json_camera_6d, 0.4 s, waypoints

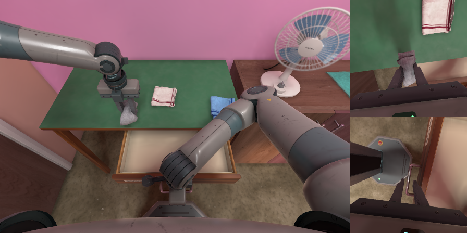R 6 279 598, 0 58 82, 0 -82 58, 30. L -189 -13 654, 0 58 82, 100 0 0, 31. Base. Head 0 54. Camera 709, 0 -58 -82
{"right": {"position": [0.006, 0.279, 0.598], "rotation": [-1.000, -0.003, -0.001, 0.002, -0.815, 0.579], "gripper": 0.030}, "left": {"position": [-0.189, -0.013, 0.654], "rotation": [-0.002, -0.817, 0.577, 1.000, -0.002, 0.000], "gripper": 0.031}, "base": [0.000, 0.000, 0.000], "head": [0.001, 0.949]}

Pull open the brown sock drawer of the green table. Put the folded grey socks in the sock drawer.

{"right": {"position": [0.006, 0.239, 0.558], "rotation": [-1.000, -0.008, 0.006, 0.011, -0.815, 0.579], "gripper": 0.030}, "left": {"position": [-0.188, -0.010, 0.652], "rotation": [-0.002, -0.816, 0.578, 1.000, -0.003, -0.001], "gripper": 0.031}, "base": [0.000, 0.000, 0.000], "head": [0.001, 0.949]}
